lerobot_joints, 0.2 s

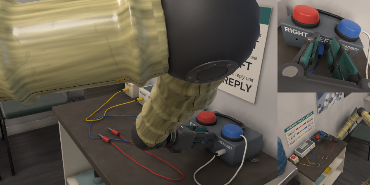R joints 111 53 31 108 2 61 130, 849 -476 59, 87 -34 -35, -37 -93 -1, 28. Torso joints 637. Camera 112 -747 516, 76 53 -38, 58 -81 1
{"j1.pos": 111.0, "j2.pos": 53.2, "j3.pos": 30.6, "j4.pos": 107.5, "j5.pos": 1.7, "j6.pos": 61.0, "j7.pos": 130.1, "grip.pos": 25, "t1.pos": 636.8}

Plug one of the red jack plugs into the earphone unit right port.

{"j1.pos": 113.4, "j2.pos": 54.6, "j3.pos": 29.6, "j4.pos": 109.7, "j5.pos": 1.1, "j6.pos": 59.3, "j7.pos": 128.1, "grip.pos": 25, "t1.pos": 636.9}
